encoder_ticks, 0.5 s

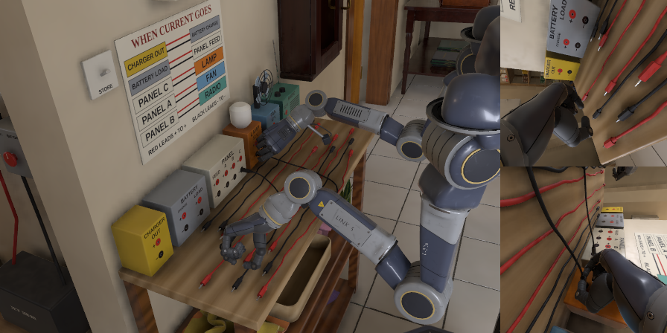R joints 23 34 -21 68 57 -61 -118, 655 -171 30, 75 0 -67, 0 100 0, 2, tips 20 35 106, 19 57 107, 6 46 62, -10 44 55, -22 42 51. L joints 35 10 -40 109 -25 -80 -8, 474 299 44, 0 54 -84, -100 1 0, 8, tips 18 -30 106, 18 -63 108, 6 -44 74, -10 -40 66, -21 -39 59. Torso joints 553. Base. Camera 61 919 757, 43 -74 -52, -88 -46 -7
2305,2429,1805,2817,2700,1351,704,2,20,35,106,19,57,107,6,46,62,-10,44,55,-22,42,51,2442,2158,1588,3290,1769,1143,1956,8,18,-30,106,18,-63,108,6,-44,74,-10,-40,66,-21,-39,59,553,0,0,2048

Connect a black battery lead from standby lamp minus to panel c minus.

2294,2458,1810,2773,2713,1366,688,0,20,54,94,22,39,95,7,46,62,-10,44,55,-22,42,50,2441,2161,1588,3285,1770,1143,1958,8,19,-31,106,18,-63,107,6,-44,74,-10,-40,66,-21,-39,59,553,0,0,2048
